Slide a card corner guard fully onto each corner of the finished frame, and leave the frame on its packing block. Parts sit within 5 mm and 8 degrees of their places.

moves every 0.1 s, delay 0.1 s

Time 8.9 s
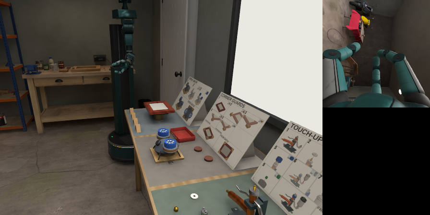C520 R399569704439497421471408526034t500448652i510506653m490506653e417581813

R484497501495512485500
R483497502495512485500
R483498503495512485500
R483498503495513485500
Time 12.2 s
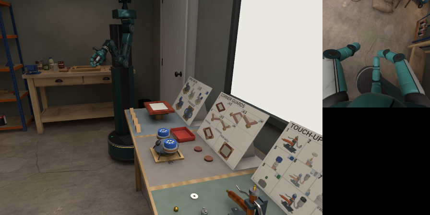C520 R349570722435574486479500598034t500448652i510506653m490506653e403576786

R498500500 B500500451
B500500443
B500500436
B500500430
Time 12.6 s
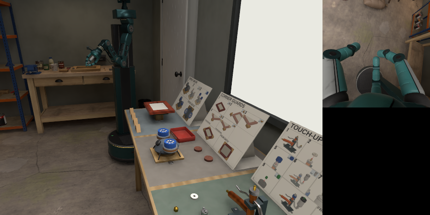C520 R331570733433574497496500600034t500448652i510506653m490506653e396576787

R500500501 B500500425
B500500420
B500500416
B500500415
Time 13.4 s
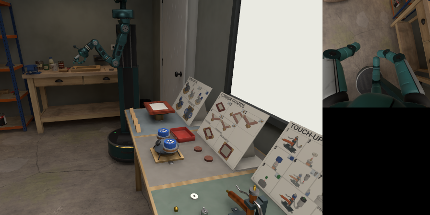C520 R296570777439574528541500591034t500448652i510506653m490506653e378576796

B500500425
B500500431
B500500439
B500500447
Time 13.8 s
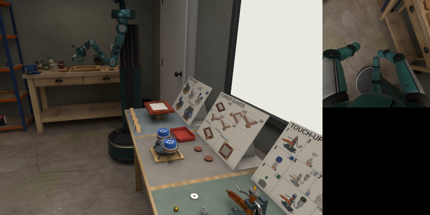C520 R288570798445574538557500582034t500448652i510506653m490506653e372576803

B500500456
B500500465
R500500499 B500500475
B500500484
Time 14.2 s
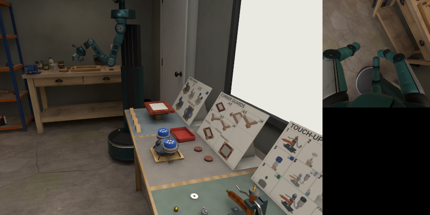C520 R285570812450574544566500575034t500448652i510506653m490506653e370576806

R500500498
B505500499
B513500501
R500500499 B522500501
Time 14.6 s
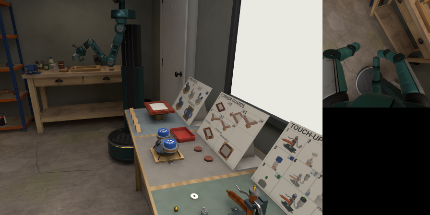C520 R285570814451574545568500573034t500448652i510506653m490506653e369576805

B530500501
B538500501
B545500500
B551500500
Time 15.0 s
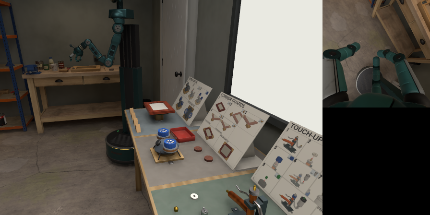C520 R279570799451574545568500574034t500448652i510506653m490506653e363576791

B557500499
B562500500
B566500500
B570500500
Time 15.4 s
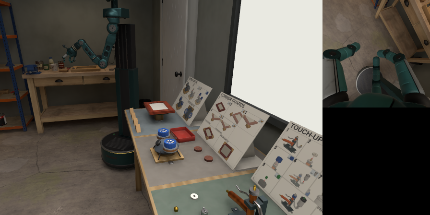C520 R271570779451574545568500574034t500448652i510506653m490506653e353576768

B573500499
B575500499
B575500500
B574500500
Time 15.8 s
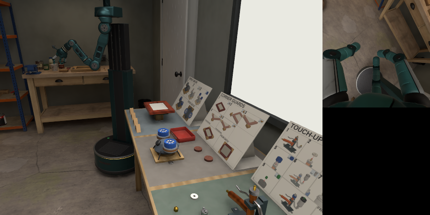C520 R259570751451574546568500573034t500448652i510506653m490506653e342576740

B573500500
B571500500
B567500500
B563500500
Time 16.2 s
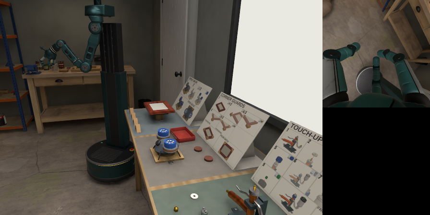C520 R247570723451574546568500573034t500448652i510506653m490506653e330576712

B559500499
B553500499
B546500500
B539500500
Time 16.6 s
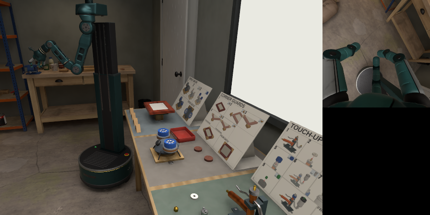C520 R237570699451574546568499573034t500448652i510506653m490506653e322576692

R501499502 B531500500
B523500500
B515500500
hold
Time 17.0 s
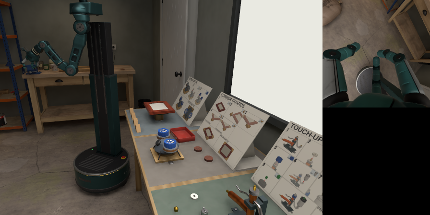C520 R233570690451574546568499573034t500448652i510506653m490506653e317576682

B502500502
B500500506
B500500511
B499500516
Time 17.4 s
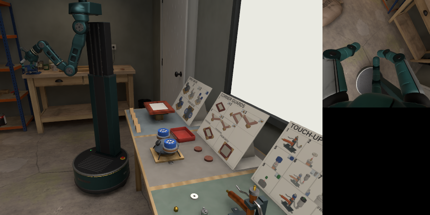C520 R233570689451574545567500574034t500448652i510506653m490506653e318576681

B500500521
B500500526
B500500530
B500500534
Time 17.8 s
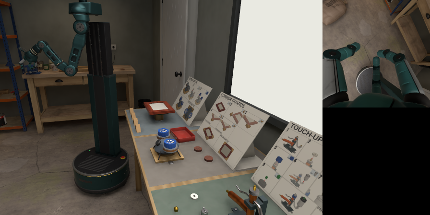C520 R234570681448574542562500578034t500448652i510506653m490506653e319576679

R501500500 B500500538
B500500543
B500500547
R500500499 B500500551
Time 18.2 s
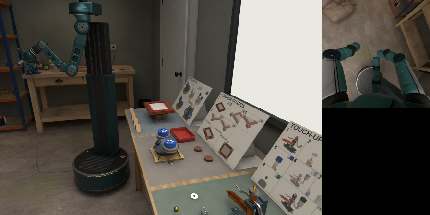C520 R238570667444574536553500585034t500448652i510506653m490506653e323576675

B500500555
B500500559
B500500563
B500500566
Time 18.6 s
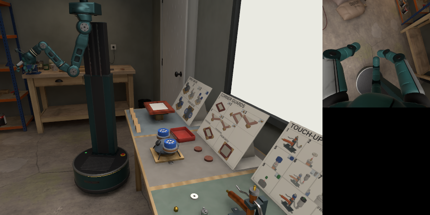C520 R245570649439574526539500592034t500448652i510506653m490506653e328576670

B500500569
B500500572
B500500576
R501499500 B500500579
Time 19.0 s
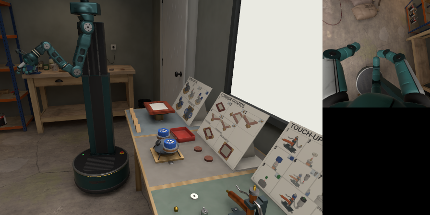C520 R258570628435574513520500598034t500448652i510506653m490506653e335576665

B500500580
B500500582
B500500584
B500500587
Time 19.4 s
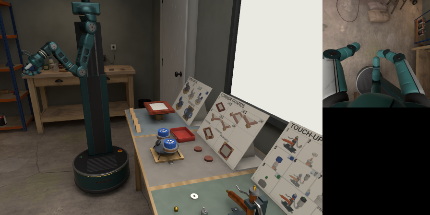C520 R279570608433574498496500600034t500448652i510506653m490506653e345576662

R500500500 B500500588
B500500590
R500500500499499500500 B500500590
B500500591
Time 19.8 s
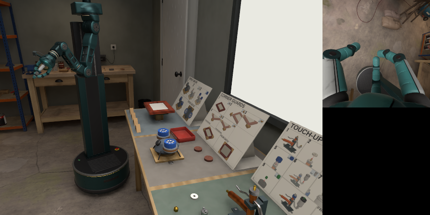C520 R305570592436574481471500596034t500448652i510506653m490506653e356576662

R500500500500500500500 B500500592
B500500592
B500500592
B500500592
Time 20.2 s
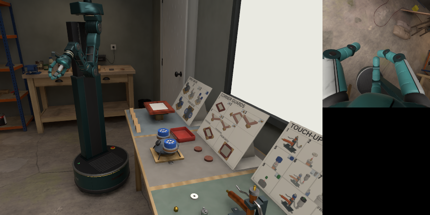C520 R336570584443574465447500585034t500448652i510506653m490506653e367576663

B500500592
B500500591
B500500590
B500500589
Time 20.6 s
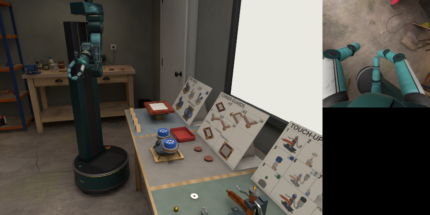C520 R368570583454574451427500568034t500448652i510506653m490506653e377576668

B500500587
B500500586
B500500584
B500500582
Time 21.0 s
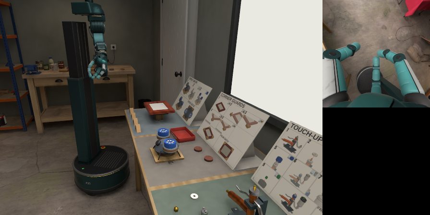C520 R398570590468574441412500548034t500448652i510506653m490506653e385576675

B500500579
B500500576
B500500573
B500500571
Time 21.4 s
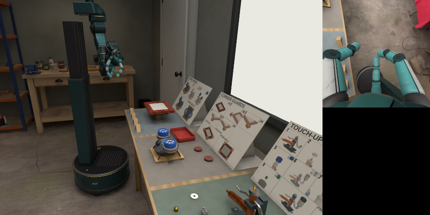C520 R422570603482574436404500527034t500448652i510506653m490506653e391576683

B500500568
B500500564
R499500500 B500500560
B500500557
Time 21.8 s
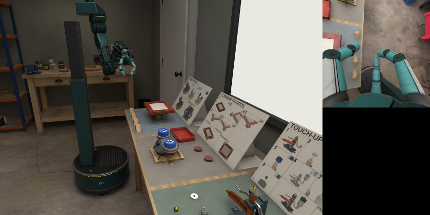C520 R442570620496574433400500506034t500448652i510506653m490506653e394576690

B500500553
B500500549
B500500544
B500500540
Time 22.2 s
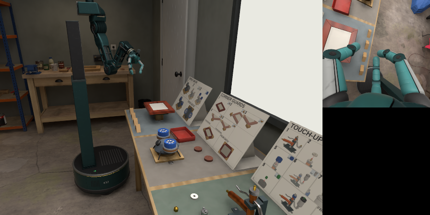C520 R452570632505574433400500493034t500448652i510506653m490506653e395576696

B500500536
B500500532
B500500527
R500500499 B500500522
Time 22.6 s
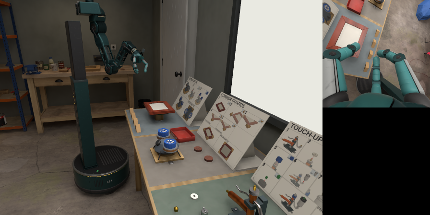C520 R458570642511574434401500483034t500448652i510506653m490506653e396576700

B500500517
B500500513
B500500508
hold
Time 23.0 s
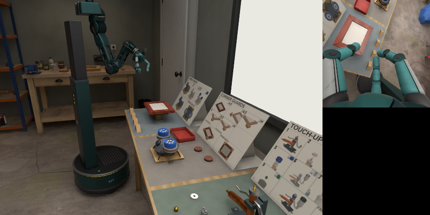C520 R461570647515574435402500478034t500448652i510506653m490506653e396576701

hold
hold
R500501500
R500506500e500506500
R500513500e500514500
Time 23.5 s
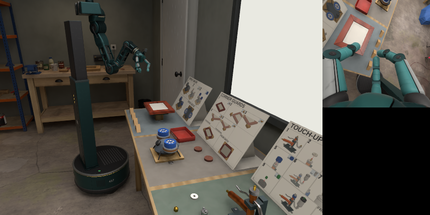C520 R461570647515574435402500478034t500448652i510506653m490506653e396576702

R500520500e500520500
R500525500e498523501
R500528500e496524502
R500525500e497523501
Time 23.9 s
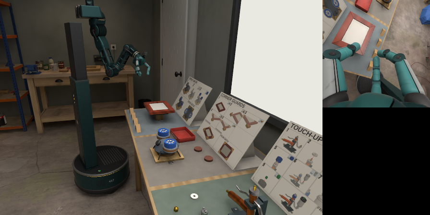C520 R461579647515574435402500478034t500448652i510506653m490506653e395585702

R500522500e499522501
R500519500e501521500
R500520501e501521500
R500521501e500521500
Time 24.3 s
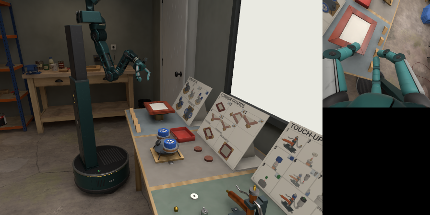C520 R461589647515574435402500478034t500448652i510506653m490506653e395594702

R500521501e500521500
R500522500e500522500
R500521500e500522500
R500522500e500522500
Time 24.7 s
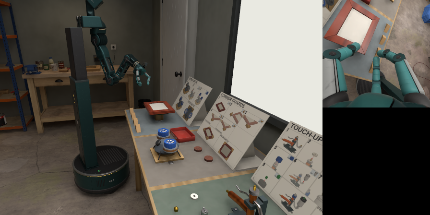C520 R461599647515574435402500478034t500448652i510506653m490506653e395603702

R500521500e500522500
R500519500e502521499
R500513500e505518497
R500506500
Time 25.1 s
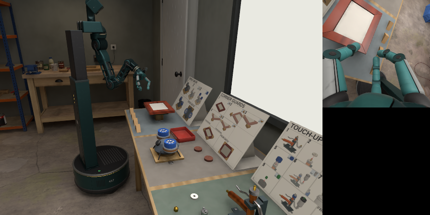C520 R461606647515574435402500478034t500448652i510506653m490506653e396612702

hold
hold
hold
hold
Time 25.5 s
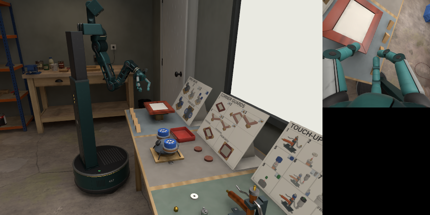C520 R461607647515574435402500478034t500448652i510506653m490506653e396612701

R496505501499500500500
R491510502
R482519504497499499500
R475526505495499498500
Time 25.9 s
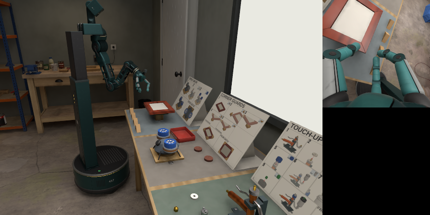C520 R459609648515574434402500478034t500448652i510506653m490506653e390614704

R469534507494499498500
R466536507494498499500
R465538507494498499500
R467537507494499498500
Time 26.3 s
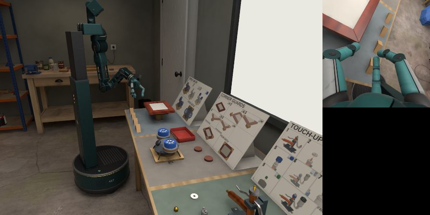C520 R446623650518568429403500475034t500448652i510506653m490506653e366617717

R472535506495499499500
R478531505496499499500
R486522503497499499500
R493514501
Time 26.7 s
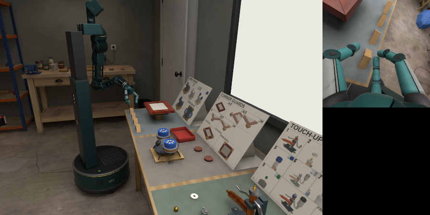C520 R435636653520562425403500474034t500448652i510506653m490506653e352614727

R498507500
hold
hold
hold
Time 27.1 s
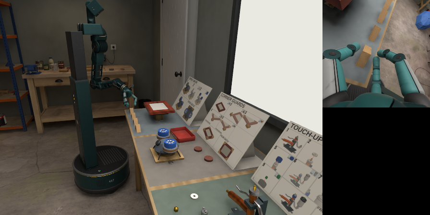C520 R434639653521562424403500474034t500448652i510506653m490506653e351614728

R501505500
R501510500500501500500
R501517501
R502521501
R502520501
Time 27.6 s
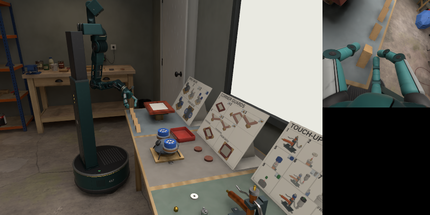C520 R435644653520562424403500475034t500448652i510506653m490506653e351614727

R503515501
R503510501
R502505500
R501502500
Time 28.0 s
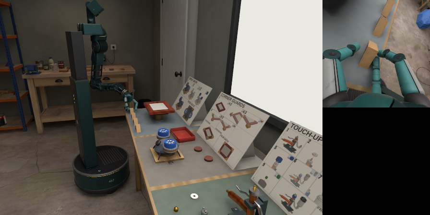C520 R436650653520562424403500475034t500448652i510506653m490506653e351614727

hold
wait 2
Rt500508501
Rt500503502
Rt500503502
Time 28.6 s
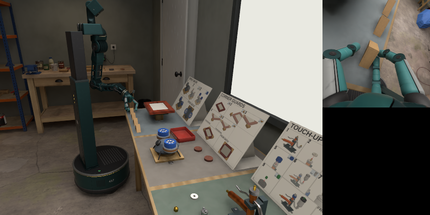C520 R436650653520562424403500475031t500452653i510506653m490506653e351614727

Rt500503502
Rt500504502
Rt500504502
Rt500504502
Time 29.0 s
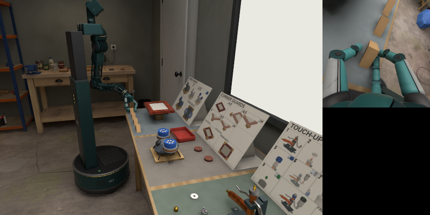C520 R436650653520562424403500475029t500455656i510506653m490506653e351614727

Rt500505501
Rt500506501
Rt500507500
Rt500507500
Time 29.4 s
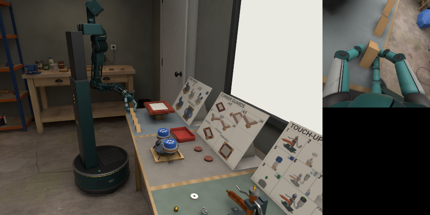C520 R436650653520562424403500475025t500461657i510506653m490506653e351614727

Rt500508500
R500499500t500508500
R500496500t500509499i501500500m499500500
R501492501499500501500t500509498
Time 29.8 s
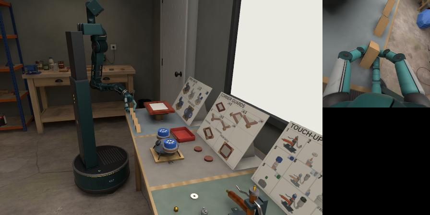C520 R436650653520562424403500475022t500466658i510506653m490506653e351614727

R503486502498499502500i500500499m500500499
R507484503497498504500
R513485505495497507500
R519489508493495510500
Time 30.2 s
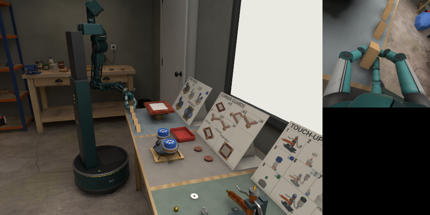C520 R439643654519559422404493472022t500467658i511506652m489506652e352615724

R522493511491494513500
R524495512489493514500
R525495512489493514500
R525496511490493514500
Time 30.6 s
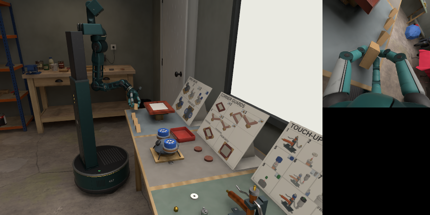C520 R448641659516551415410471466022t500467658i511506652m489506652e360617717

R525496511490493514500
R525496510489493514500
R525496510489493514500
R526496510490493514500
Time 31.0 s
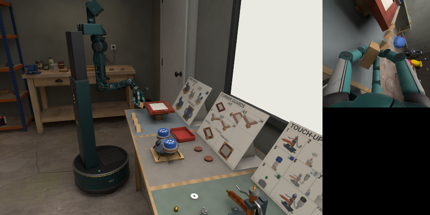C520 R459639663515540410422448464022t500467658i511506652m489506652e372617715

R526496510490493514500
R525496509489493515500
R525496509489493515500
R525496508490493514500
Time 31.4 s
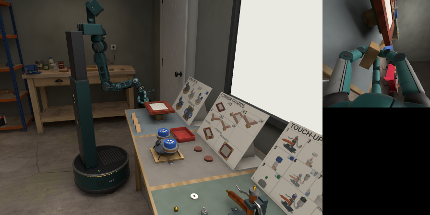C520 R468637666516530406437430466022t500467658i511506652m489506652e384616715

R525496508490493514500
R525496508490493514500
R526496508490493514500
R525496507490493514500
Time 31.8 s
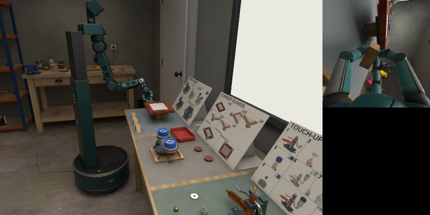C520 R479635669521520404456415473022t500467658i511506652m489506652e395614716

R525496506489493514500
R525496506489493514500
R526496506489493514500
R526496506490493514500
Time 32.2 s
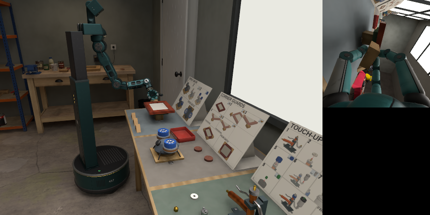C520 R489633672527510404476404484022t500467658i511506652m489506652e405610718

R525496504490493514500
R523496501491494512500
R520497496493495509500
R516498493496497506500
